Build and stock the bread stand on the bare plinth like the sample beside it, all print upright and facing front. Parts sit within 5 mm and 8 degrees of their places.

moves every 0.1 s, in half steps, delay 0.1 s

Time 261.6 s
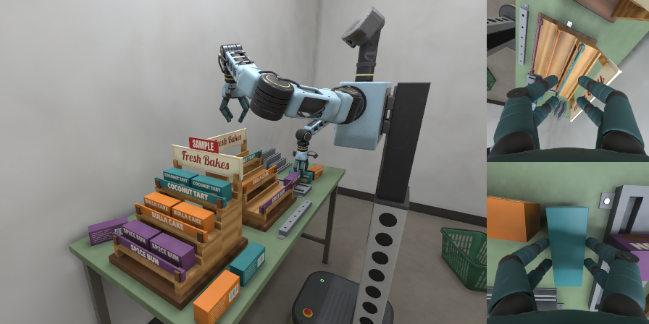C518 R587624586500600500450500413050t518467631i519533631m481533631r481467631e648529610 L496530484504597524402500518028t519522631i519478631m481478631r481522631e522507407

Rt500501500i500499500m500498500r500502500
Rt500504499i500494499m500492498r500507498
Rt500508498i500488498m500487497r500513497
Rt500510498i500485497m500484496r500516496
Ri500485497
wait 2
R502482498
R502464498500498500500
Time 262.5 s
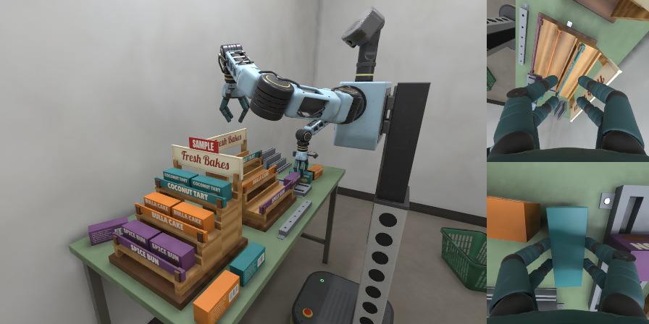C518 R587623586500600500450500413042t518471630i519529631m481529631r481471631e648529610 L496530484504597524402500518028t519522631i519478631m481478631r481522631e522507407

R498438496502492502500
R494414492502482502500
R484392482504472504500
R470378468504462506500
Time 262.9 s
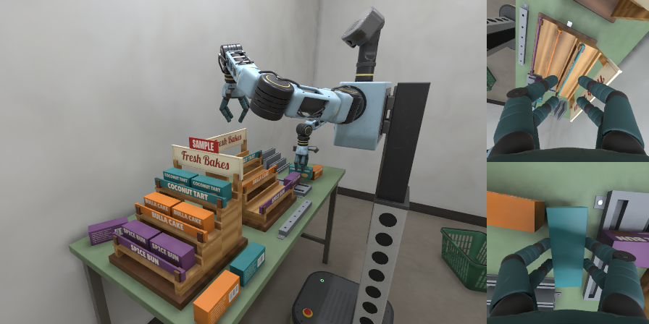C518 R586611585499600501457500410042t518471630i519529631m481529631r481471631e652525610 L496530484504597524402500518028t519522631i519478631m481478631r481522631e522507407

R454374452506454506500
R440378440506450506500
R428388430508448506500e418470504
R420398422508448506500e400466500
